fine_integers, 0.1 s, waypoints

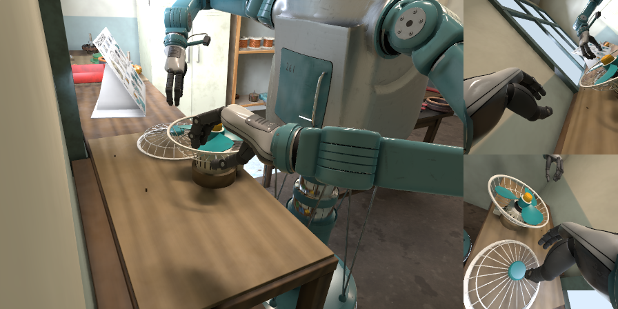R 401 -210 162, 0 0 -100, 49 87 1, 64, tips 15 7 124, 21 86 125, 4 86 125. L 490 213 206, 35 -60 -72, -36 62 -70, 28, tips 15 -25 125, 21 -68 125, 4 -69 125. Base. Camera 684 630 440, -44 -77 -46, -89 46 6
40088,-20984,16186,7997,30368,85,6375,1494,743,12425,2104,8589,12540,391,8649,12500,49008,21287,20572,-7103,26521,-10741,2824,1523,-2525,12458,2111,-6844,12512,415,-6854,12503,0,0,0

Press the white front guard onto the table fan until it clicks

40247,-21902,12686,7706,30431,27,6396,1469,727,12419,2102,8609,12540,394,8669,12503,49016,21274,20501,-6993,26521,-10767,2841,1540,-2540,12458,2107,-6816,12510,418,-6825,12499,18,26,-6
